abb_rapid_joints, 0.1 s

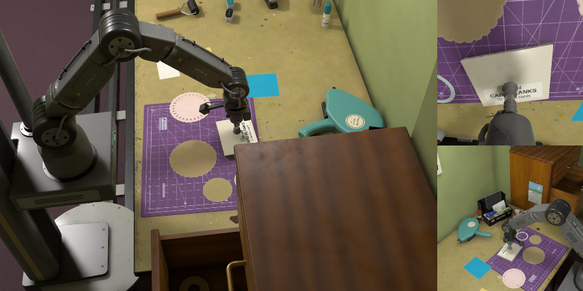R joints -7 37 -4 98 3 46 -6, 560 37 32, 0 0 -100, -15 99 0, 0. Torso joints 365. Base. Camera 452 -1055 1301, 3 64 -77, 99 -11 -5
MoveAbsJ [-7.3,36.6,-3.8,98.0,3.1,45.6,-6.4], vmax, fine, tool0;
g_MoveTo 0.0;
Set_torso [365.4];
Set_base [0.0,0.0,0.0];

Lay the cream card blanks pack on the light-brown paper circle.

MoveAbsJ [-7.1,38.6,-3.7,97.5,3.2,44.0,-6.5], vmax, fine, tool0;
